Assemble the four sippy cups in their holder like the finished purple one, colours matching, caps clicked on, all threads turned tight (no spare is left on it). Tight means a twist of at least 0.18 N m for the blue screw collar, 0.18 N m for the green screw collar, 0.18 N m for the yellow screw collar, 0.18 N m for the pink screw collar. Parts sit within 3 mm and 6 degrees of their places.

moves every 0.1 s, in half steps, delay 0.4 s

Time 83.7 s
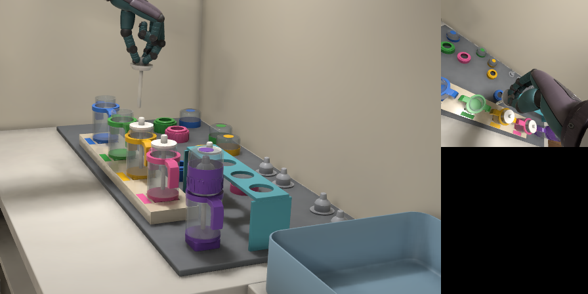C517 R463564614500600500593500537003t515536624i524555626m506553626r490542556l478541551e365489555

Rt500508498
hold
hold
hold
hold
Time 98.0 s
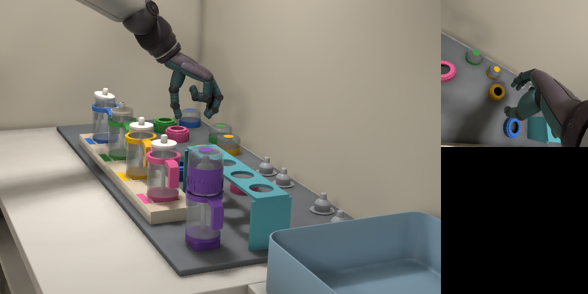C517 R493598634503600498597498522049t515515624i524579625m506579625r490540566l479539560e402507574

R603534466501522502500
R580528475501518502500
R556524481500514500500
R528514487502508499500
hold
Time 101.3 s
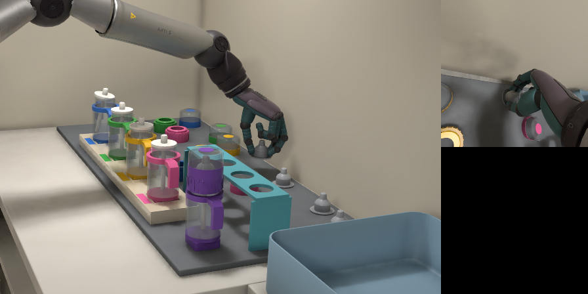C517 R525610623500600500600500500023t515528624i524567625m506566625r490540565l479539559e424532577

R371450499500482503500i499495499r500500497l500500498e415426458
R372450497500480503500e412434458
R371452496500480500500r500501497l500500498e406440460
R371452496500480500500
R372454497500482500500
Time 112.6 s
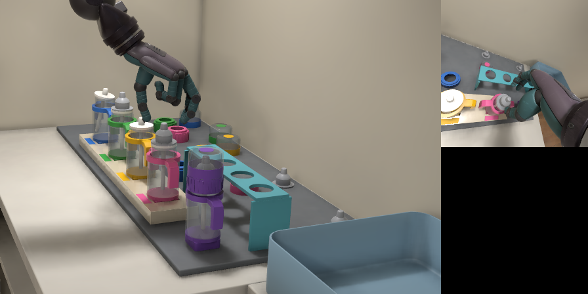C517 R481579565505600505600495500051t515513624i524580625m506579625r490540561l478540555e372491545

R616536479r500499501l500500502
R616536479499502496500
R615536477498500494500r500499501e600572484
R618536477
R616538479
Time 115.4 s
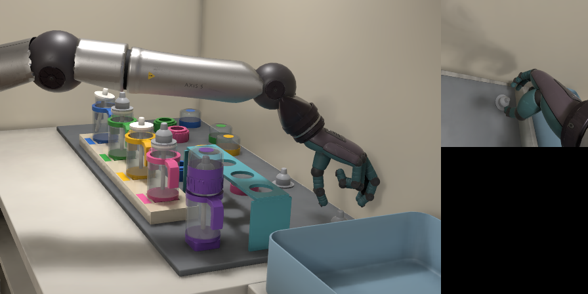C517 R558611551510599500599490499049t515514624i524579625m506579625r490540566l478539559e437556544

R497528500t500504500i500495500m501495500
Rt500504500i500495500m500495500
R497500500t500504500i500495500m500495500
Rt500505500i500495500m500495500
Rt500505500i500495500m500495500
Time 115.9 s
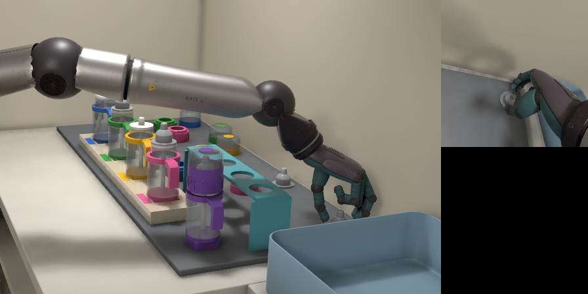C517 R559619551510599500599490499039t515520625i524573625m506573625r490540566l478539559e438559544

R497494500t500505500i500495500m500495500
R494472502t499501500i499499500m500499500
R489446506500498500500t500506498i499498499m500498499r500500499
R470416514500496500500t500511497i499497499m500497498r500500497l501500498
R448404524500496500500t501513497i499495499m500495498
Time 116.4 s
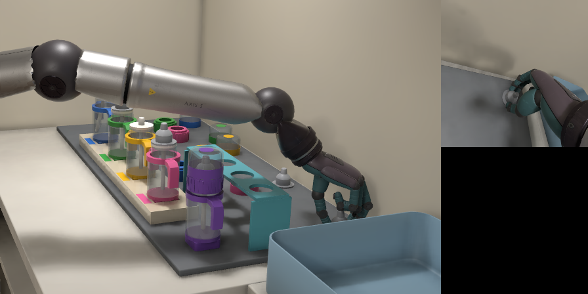C517 R558621550510599500599490499026t516525625i524565625m507566625r490540566l478539559e438559544

R421406535500496500500i499494498r500500497l501501497
R401418543500496500500t501510498r500500497e427358489
R388436549500494500500t501508499i500495499m499496499r500500497l500500498
R383448553t501509498m499496499r500500497l500500498
R380460555501494502500t501511497m500495498r500500497l500500498
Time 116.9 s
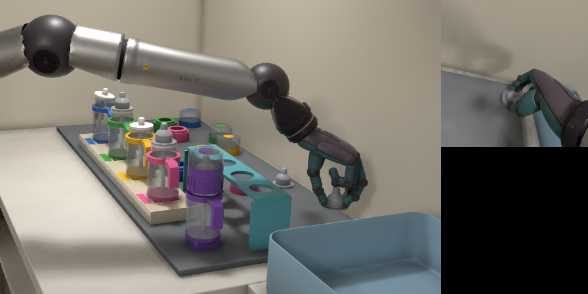C517 R554609553510599500599490501023t515527624i524565626m507565625r490540564l479539558e434546542

R379464556t501512497i499494498l500501498
R376468556501494502500r500501497l500501498
R376468556l500501498
R377470558498494501500l500501498
R379468556r499501499
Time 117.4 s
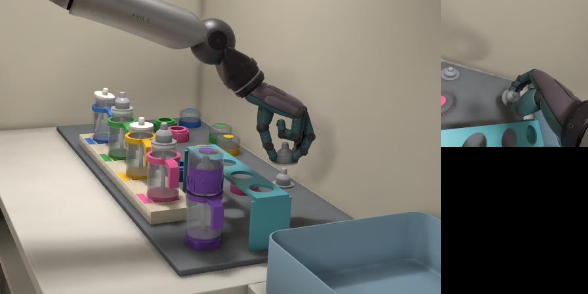C517 R531594564511599500599489504023t515527625i524564626m506564625r490540560l479540554e416516543

R379468556500494503500
R379468556
R379470556501494502500r500502499
R380470555
R388478552500496500500
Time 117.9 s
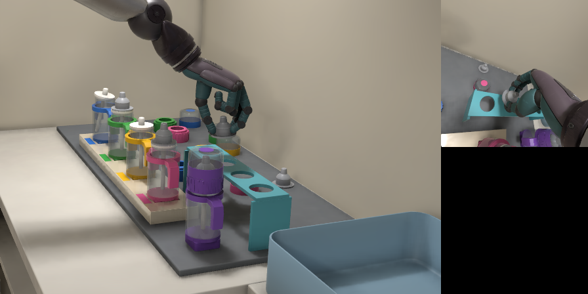C517 R503587576511599501599489508023t515527624i524564625m507564625r490541557l478542551e394499550

R401488546498496501500
R430508531500496503500
R460522517t501508498i499496499m499497499
R484522505
hold
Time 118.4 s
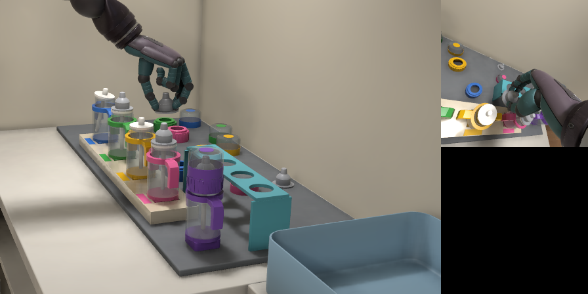C517 R476580589511599501599489511023t515527624i524564625m507564625r490543556l478542551e371490554

Rm500497499
hold
hold
hold
hold
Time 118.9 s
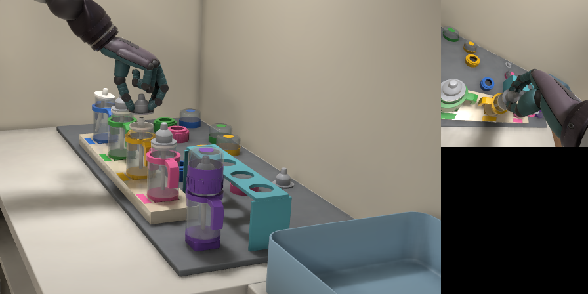C517 R467583594510599501599490513023t515526624i524564625m506564625r490543556l478542551e366489555

R500500497
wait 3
R499502496503500507500
R499508496506500513500
R499518496506500513500
R497526497
R499526498
R499520498
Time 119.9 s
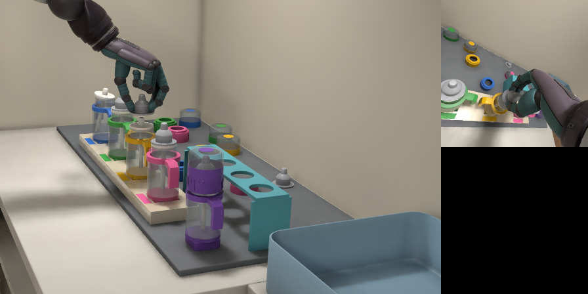C517 R467584593509600502599491513023t515526624i524564625m506564625r490543556l478542551e366489555

R499512498
hold
hold
hold
R499500498500498500500t500506498i499497499m500498499
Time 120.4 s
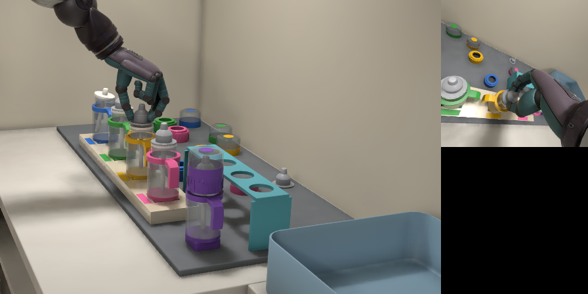C517 R467589593503600504599497513023t515526624i524564625m506564625r490543556l478542551e370490554

Rt500502500i500499500m500499500
Rt500499500i500501500m500501500
R499494498t500497500i500503500m500503500
R497474497t500495500i500505500m500506500
R499450498t500488500i500514500m500515500r500498503l501498502
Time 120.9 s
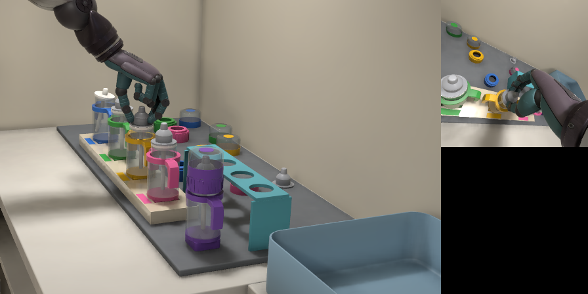C517 R467589593503600504599497513023t515526624i524564625m506564625r490543556l478542551e371490555

R502430499502502499500t500491500i500512500m500512500r500498506l501497503
R511424501500502500500r500499504l500499504
R535448505500504500500r500499503l500499503
R564480510498506501500r500500502l500500502e558510499
R591516514498508501500l500500502
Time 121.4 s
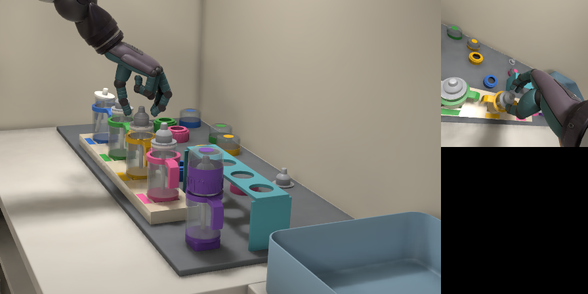C517 R467584593503600504599497514041t515518625i524574625m506574625r490542557l479541552e369490554

R608540516498508501500r500500502l500500502
R613554519498508501500r500500502
R613560519498508501500r500500502l501500502
R612560521497510500500r500500502
R610560519499510498500l501500502
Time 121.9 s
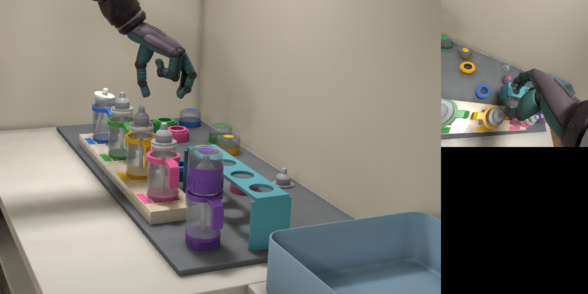C517 R479578595502600503600497509050t515514624i524579625m506579625r490541562l478539556e375491553

R612560518499510498500r500499501
R612562518499508498500
R613562519498508501500r500500501
R610560519498508501500
R603556517497508500500
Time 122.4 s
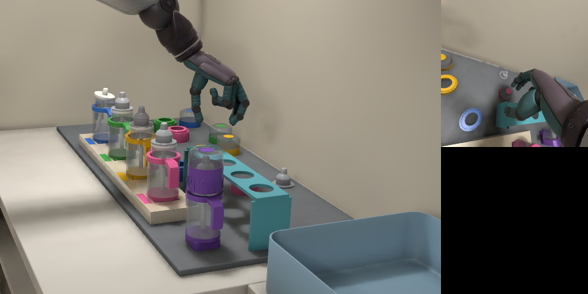C517 R505591600501600502600499502050t515514624i524579625m506579625r490541565l479539559e401503560

R589552515499508498500
R568544512499506498500
R547534508
R525518506500502497500
hold
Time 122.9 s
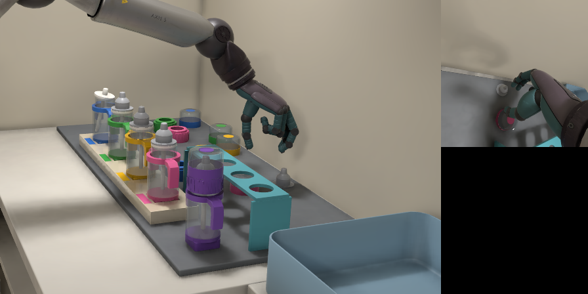C517 R530605604500600500600500496050t515514624i524579625m506579625r490540566l479539560e422525568

hold
hold
R499522498t500505500i500495500m500495500
R500546497
R497558497t500505500i500495500
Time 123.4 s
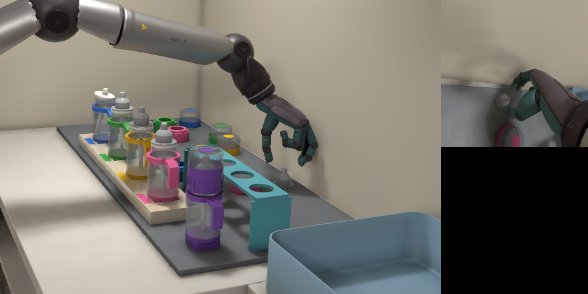C517 R538611606500600500600500493050t515514624i524579625m506579625r490540566l479539560e430540572

R499548498t500504500i500495500m500496500
R496530498t500504500i500495500m500496500
Rt500504500i500495500m500496500
R499502498t500504500i500495500m500496500
Rt500504500i500495500m500496500
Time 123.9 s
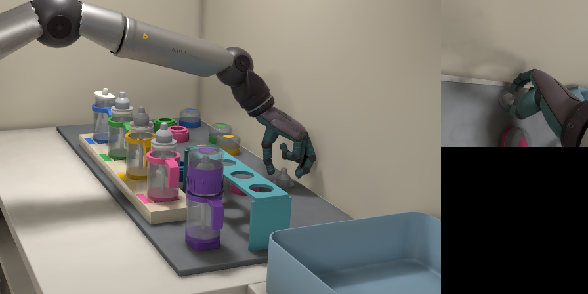C517 R539618606500600500600500493040t515519624i524574625m506574625r490540566l479539560e431542573

Rt500504500i500495500m500496500
Rt500505500i500495500m500496500
Rt500502500i500497500m500496500
R497494500t500499500i500500499m500496500
R490478503500494500500m500495500e498488488
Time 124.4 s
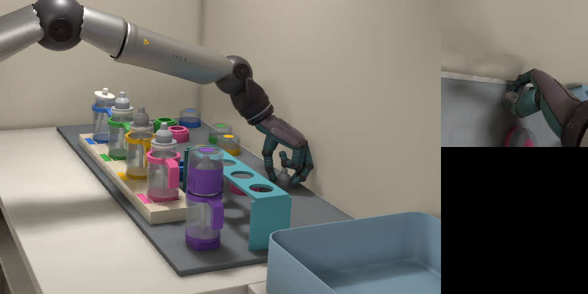C517 R539621606501600500600499493028t515524624i524566625m506568625r490540566l479539560e431544573

R476458509500488500500t500505499i500498500m501500500
R449444520500476500500t500511498i499495500m500499499r500500498l500500499
R421444533500464500500r500500497l500500497
R401450543500458500500t501507499
R394454547500456500500t502507498i499495498m500497498r500500497
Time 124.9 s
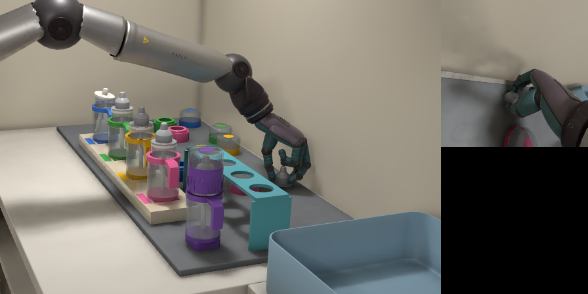C517 R538620606500600500600500495025t515524625i524565625m506563626r490540566l479539560e431543573

R392456548501454502500t502508498i499494498m500496498r500500497l501501498
R392458548500454503500t502510498i499494498l501501498
R393458545500454503500t501511497i499493498m500496499r500500497l501501498
R392458548501454502500t501512497r500500497l500500498
R392458548501454502500l500500498
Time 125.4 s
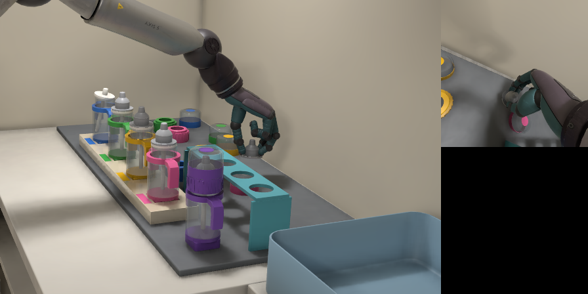C517 R519608615501600500597499524023t515526624i524564626m506564625r490540563l479539557e422524566

R392458548500454500500r500501497l500500498e471470454
R392458548500456500500t502512497l500501498
R394458547501456502500
R394458547501454502500
R394458547500454503500r499501499l500501499
